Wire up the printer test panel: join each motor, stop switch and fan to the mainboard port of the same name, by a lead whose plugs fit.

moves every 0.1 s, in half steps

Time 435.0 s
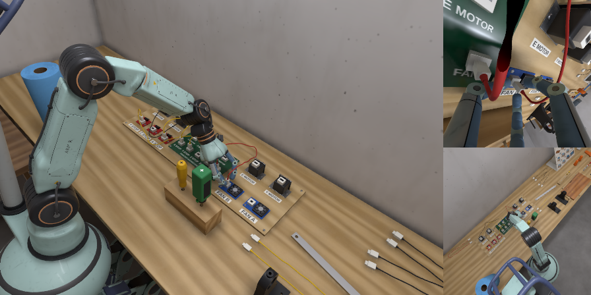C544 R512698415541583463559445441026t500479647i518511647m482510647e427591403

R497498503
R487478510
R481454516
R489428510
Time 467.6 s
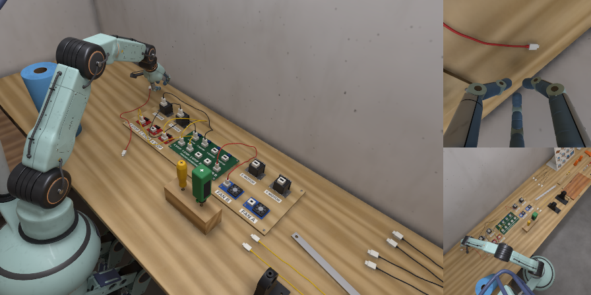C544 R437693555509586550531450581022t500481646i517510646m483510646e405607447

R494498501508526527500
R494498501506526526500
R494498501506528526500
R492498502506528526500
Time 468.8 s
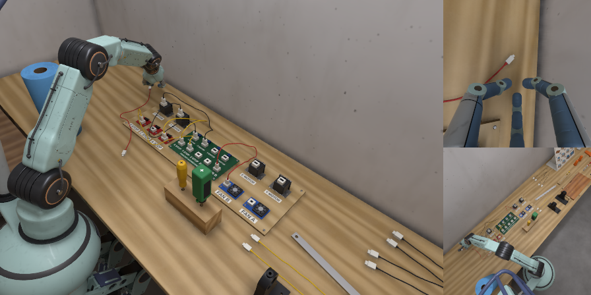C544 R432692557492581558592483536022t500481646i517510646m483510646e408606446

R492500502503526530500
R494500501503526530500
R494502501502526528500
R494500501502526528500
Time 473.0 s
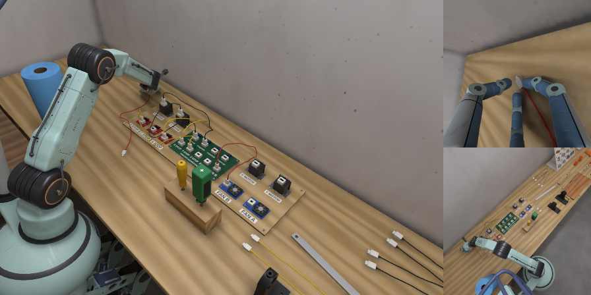C544 R422702565479560577516580442022t500481646i517510646m483510646e410612451

R498506510500502500500
R498506510500502500500
R496504511500504500500
R497502508
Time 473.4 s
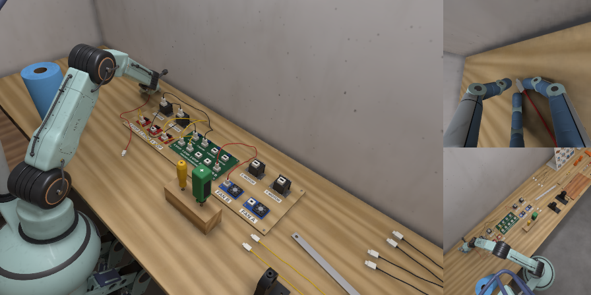C544 R421703567480561577514580441022t500481646i517510646m483510646e410613452

R500504504
R501506502
R500508500
R500508500
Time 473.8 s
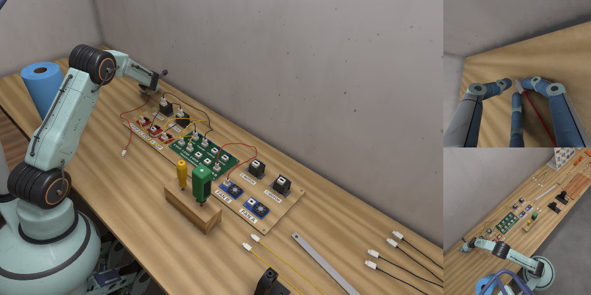C544 R421704567481560577514580441021t500481646i517508646m483508646e410614453

R500498500
Ri501502501m500502501
hold
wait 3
R500502500t500505500i496498500m505498500
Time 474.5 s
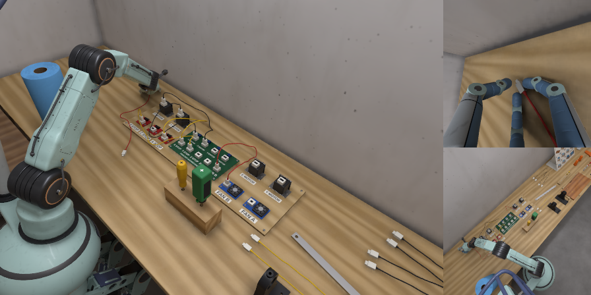C544 R421704567481560577514580441022t500481646i517510646m483509647e410614453

R500504500
R500506500i496498500m505497500
R500506500t500505500i496498500m505497500
R500506500t500504500i500501500m501500500
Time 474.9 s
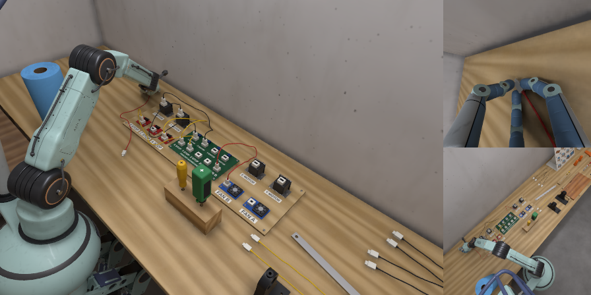C544 R421704567481560577514580441011t500487646i514506647m488505647e410614453

R499508503t500505500
R499508503t500505500
R499508503t500505500
R499510503t500505500
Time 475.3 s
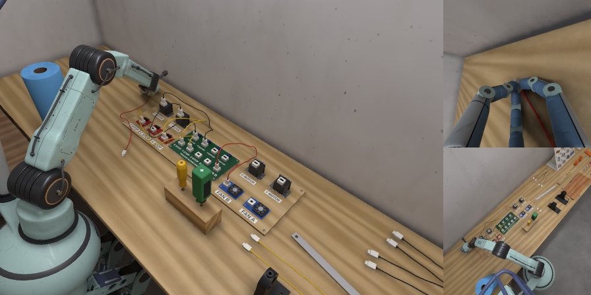C544 R421705567481560577515580441007t500493647i514505646m488504646e410614453

R499512503t500501499i498502500m504501499
R499512503t500506496i490497496m512496495
R499514503t500512491i482494490m519493489
Rt500516490i479493488m521492487
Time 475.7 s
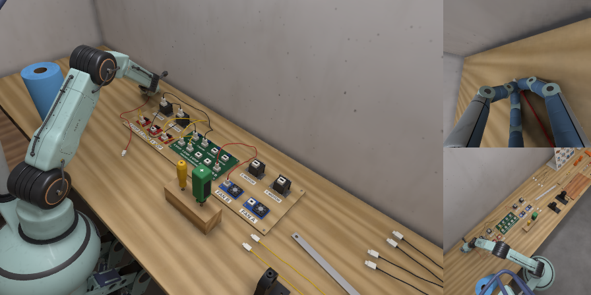C544 R421705567481560578514580442004t500494645i512502644m489502645e410615453

Rt500515491i480494489
R500510500
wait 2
R500504500
R500498500
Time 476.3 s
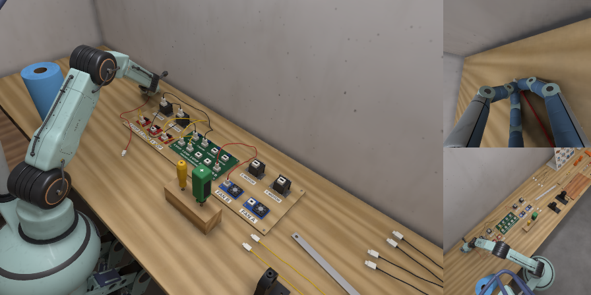C544 R421705567481560577514580442003t500495645i512503645m489502645e410615453

R498490501
R500482500
R500486500t500511493i480493488
R500494500
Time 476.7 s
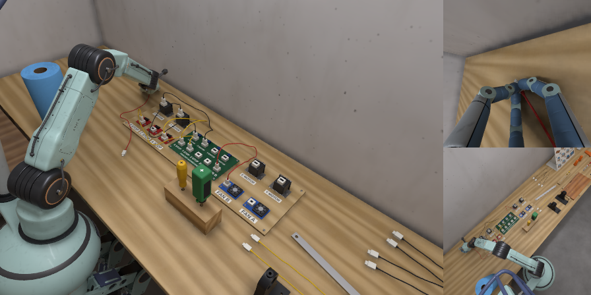C544 R421703567481560577514580441002t500496644i512503645m490503645e410614452

hold
hold
R498478496502496495500
R498456490504492489500
R493442475505486482500
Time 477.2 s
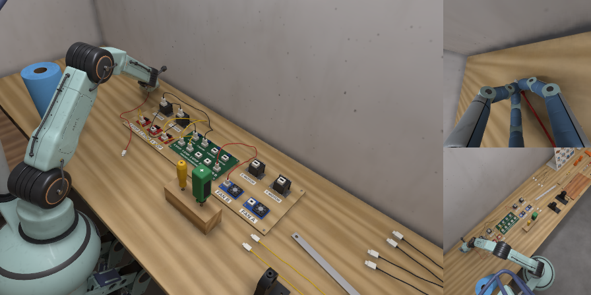C544 R421698566481560578519580443002t500496644i512503645m490503645e409611450

R486438460506480475500
R482440447504476470500
R479444441504476470500t500510494i479493488m521492487
R479446439504476470500
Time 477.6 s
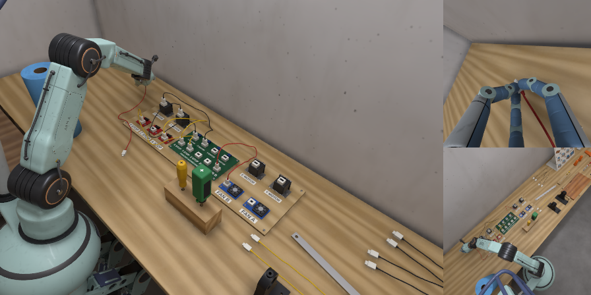C544 R418685556481561577544576451002t500496644i512503645m490503645e405599439

R480448439505476469500
R483450435505476469500
R488454431504478470500
R494460426504478470500
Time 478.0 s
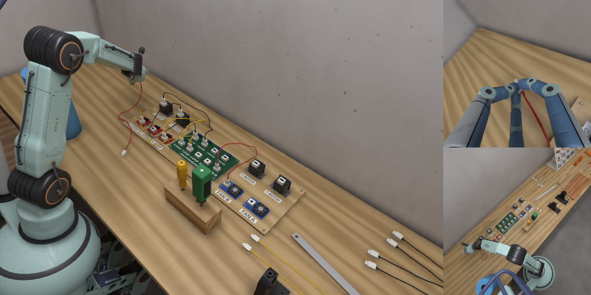C544 R414674541482562576568564464002t500496644i512503645m490503645e400589424

R501466420503480468500
R509474414500482467500i479494487m521492486
R513478410499482465500
R516482411499482465500
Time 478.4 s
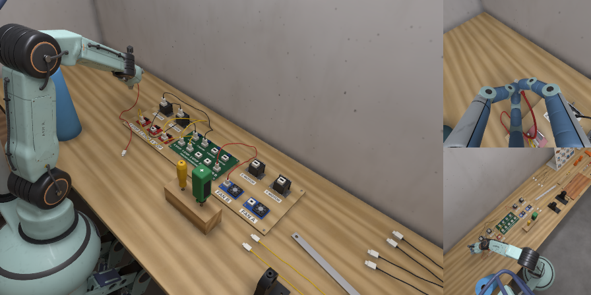C544 R416668523487564575586545476002t500497644i512504645m490503645e394583407

R519482412499484465500
R518482410499484465500t500509495i478493487m522492486
R516482411499486465500
R516482411498486463500
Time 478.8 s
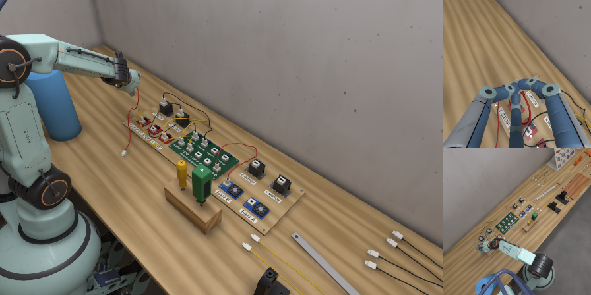C544 R420663504495566575597521488002t500497644i512504645m489503645e385579391

R517484413497488464500
R520486414496490462500
R526488418496492462500
R536492421491494462500
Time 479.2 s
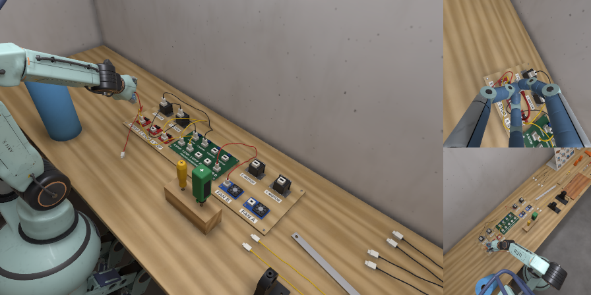C544 R424660485508566574600493496002t500497644i512504645m489503645e372580376

R548496423489498463500
R559502428486498465500
R567506431481498465500
R572508436478500466500
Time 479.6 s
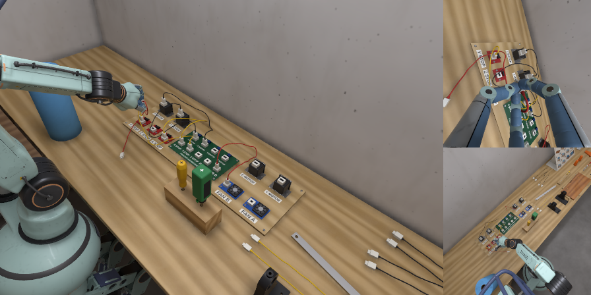C544 R436660469524569569594467501002t500497644i512504645m489503645e361581374

R575510434476500467500
R576508436475498470500t500512492i480492488m521491486
R578508435473496471500
R579510433470496474500
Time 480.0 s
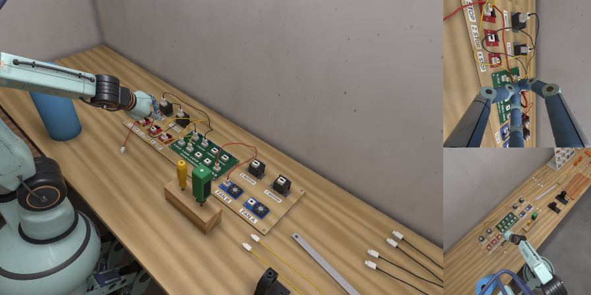C544 R452662455538573557584447511002t500497644i512504645m489503645e358581382

R582512433469496475500
R585518441468492479500
R589524450466488485500
R589536463466484489500
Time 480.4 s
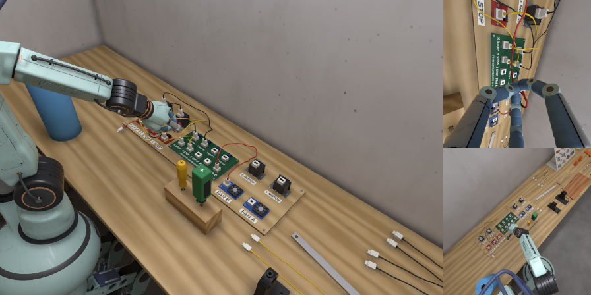C544 R470665442546578543574440530001t500497644i512504645m489503645e366580391

R588544477468478493500
R582548486471476494500
R577554491473474495500
R564564495475474498500
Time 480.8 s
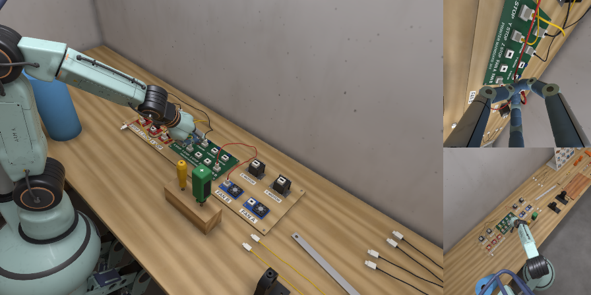C544 R488676439543584533563446556002t500497644i512504645m489503645e388580399

R548570495479478503500
R527564496487486501500
R508552498
R500530500500500500500
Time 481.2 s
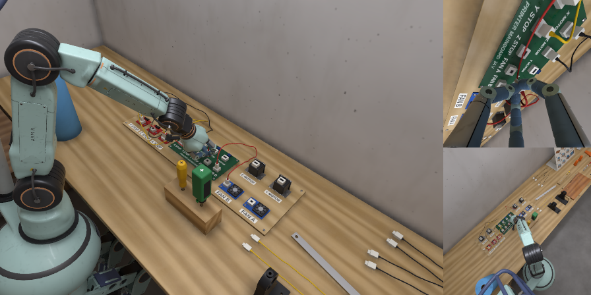C544 R495690438538588529556453568001t500497644i512504645m489503645e402584403

R498514501
hold
hold
hold
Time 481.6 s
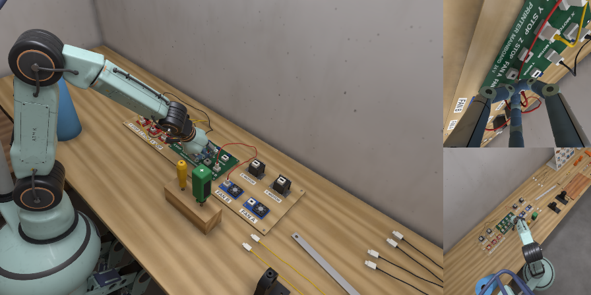C544 R494691438538588529557453567001t500497644i512504645m489503645e403584404

hold
hold
R500504500498500501500
R500508500
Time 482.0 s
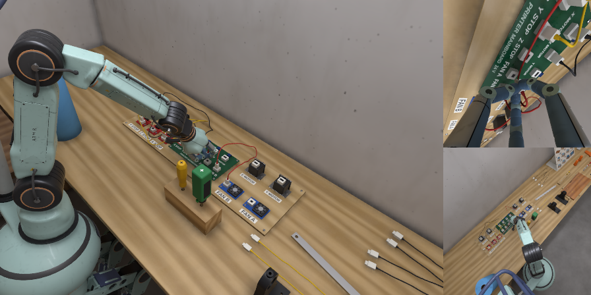C544 R494692438538588529557453568001t500497644i512504645m489503645e403584404

R500510500496500502500
R497510499
R497508499
R500506500
